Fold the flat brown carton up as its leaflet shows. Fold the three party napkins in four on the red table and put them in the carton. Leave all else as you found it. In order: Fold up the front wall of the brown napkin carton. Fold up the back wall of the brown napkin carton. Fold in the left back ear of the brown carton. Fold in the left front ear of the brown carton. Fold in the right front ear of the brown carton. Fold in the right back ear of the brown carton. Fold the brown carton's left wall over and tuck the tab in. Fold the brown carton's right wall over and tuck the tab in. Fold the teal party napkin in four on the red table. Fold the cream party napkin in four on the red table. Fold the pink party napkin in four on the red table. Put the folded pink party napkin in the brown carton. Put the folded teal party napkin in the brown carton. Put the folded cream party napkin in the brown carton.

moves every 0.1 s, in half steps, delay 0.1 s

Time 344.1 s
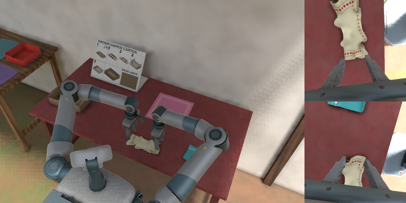C545 R518826484502600500460501408059e579742429 L475827503497600502458500409061e394747512

R496520507499482502500 L499530496497492495500
R496524505501482503500 L501530496499492496500
R497528503501482503500 L501532496
R497532501501482503500 L501530496499496497500
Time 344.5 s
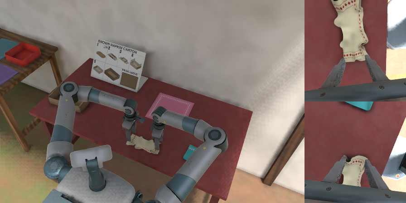C545 R517829486501600500469500405059e579745431 L475831503500600501462501407061e393750512

R498536499499486502500 L501532498
R500542500 L501530498
R500540500 L501526498
R501534498 L499520497
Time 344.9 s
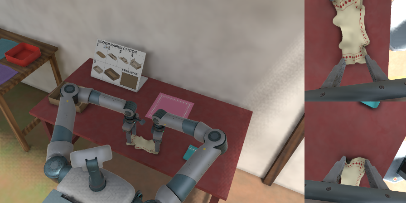C545 R517835486500600500476500403059e580750432 L475837503500600500463500407061e392754513

R499522497
hold
hold
hold
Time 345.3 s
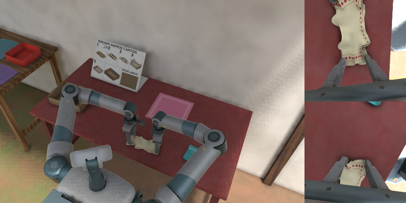C545 R517838486500600500476500403059e580752432 L475838503500600500463500407061e392755513

hold
R501504498 L501504498
R501510498 L501510498
R501514498 L501516498
R501518498 L500520500
R499518497 L500518500502500501497
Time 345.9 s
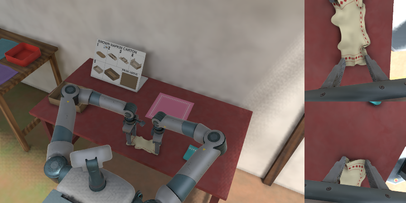C545 R517839486500600500476500403059e580752433 L475839502500600500463500407061e393756514

R501522498 L500522500502500501496
hold
R501524498 L500522500500500500503
L500524500
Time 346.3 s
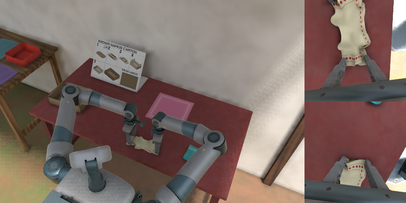C545 R517839486500600500476500403059e580753433 L475839502500600500463500407057e393756514

hold
hold
hold
R501526498500500500503 L498524499500500500503
R503526497498504499500 L496524501
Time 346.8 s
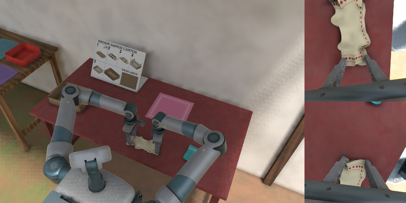C545 R517839486500600500476500403059e580753433 L475839503500600500463500407062e393756514

R504526495498506499504 L494526500500500500503
R507528492498508499500 L491526501
R509528492498508499504 L489526503499502502504
R509528490498508499500
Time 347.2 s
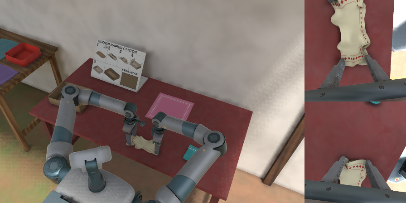C545 R517839486500600500474500403063e580753432 L475839503500600500463500407065e393757514

R510528489498508499503 L487528502499502502504
R512528489 L486528504
R512528489497506497503 L486528504499502502503
R512528489497506497500 L484528503
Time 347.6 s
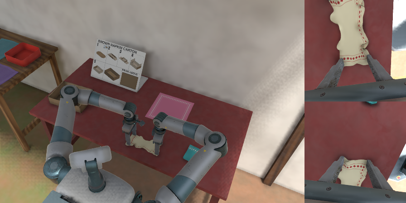C545 R518839486499600500470500405072e581753431 L475839503501600500462500408074e392757514

R512530489497506497503 L484528503499500502504
R513530487499506497500 L484528505
R513530487497506497503 L484528503499500502503
R513530487497506497500 L484530503
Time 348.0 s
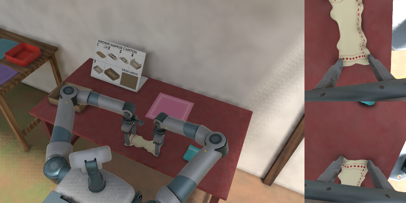C545 R519839485499600501467500406077e582753431 L474839504501600499462500408080e390757514

R513530487497506497504 L484530503501502503503
R513530487 L484528505
R512530489498504499500
hold
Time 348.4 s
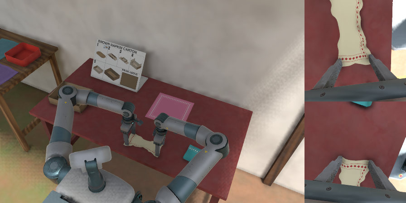C545 R520839484499600500464500407081e583753430 L473839504501600499461500408083e389757513

R509530490497502497500 L489530503
hold
hold
hold
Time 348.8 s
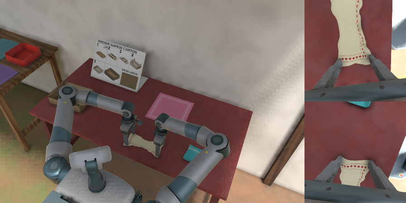C545 R520839484499600500463500407081e583753430 L472839504501600499461500408083e389757513

L491530503499500504500
R509534490496500499500 L489532503
R511534491496500499503 L486534504499500504503
R514536490 L486536504
R514536490 L486536504
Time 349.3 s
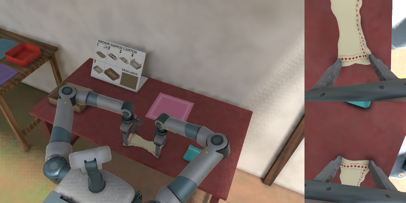C545 R520839484498600501464500407083e583753429 L472839504501600499461500408086e389757513

R516538490 L484538505
R516538490495502496503 L484538505499500504503
R516538490 L481538506
R516538490
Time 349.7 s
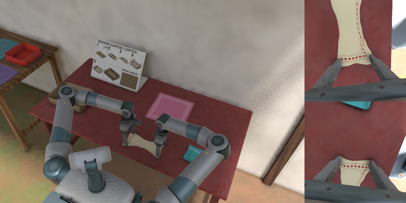C545 R521839484499600501463500407086e584753429 L471839505501600499461500408088e388758513

R516538489 L481538506
R516538489494500498503 L482538504499500504503
R516538489 L481538506
hold
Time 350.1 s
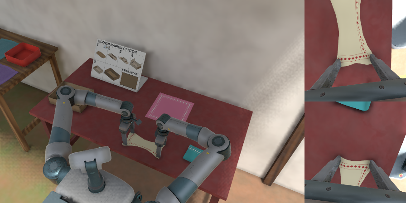C545 R522839483498600501463500407089e585754428 L470839505501600499460500408091e387758513

R514538490 L484536503
R513538492495502496500
L486538504
L487538502
R511538491
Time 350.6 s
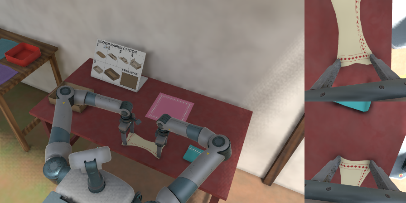C545 R522839483498600501463500407089e585754428 L470839505501600499460500408091e387758513

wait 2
R511540491
R514540490 L484540503
hold
R516542490 L482542504
R516542490
R516542489 L482542504
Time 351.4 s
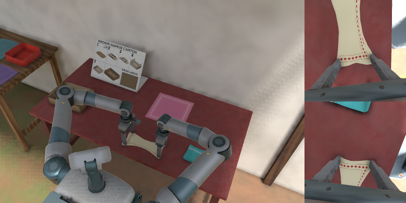C545 R523839483498600501463500407089e585754428 L470839505501600499460500408091e386758513

R516542489495498496500 L482542504
R516542489 L482542504
R516542489 L482542504
R516544489 L482542504498502506500
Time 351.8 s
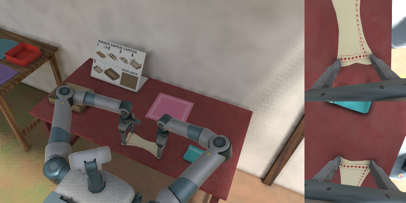C545 R523839483498600501464500407089e585754427 L469839506501600499460500408091e385758513

L482542504
R516542490
hold
R514544490
hold
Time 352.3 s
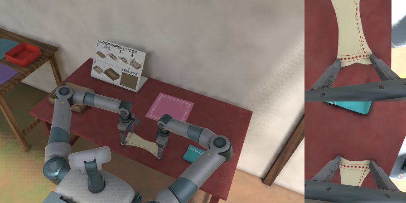C545 R524839482498600501464500407089e586754427 L469839506501600499459500409091e385758513

hold
R514544490
R516544490 L482542504
R516542489
L482544504
R518544489 L482544504
L480542504
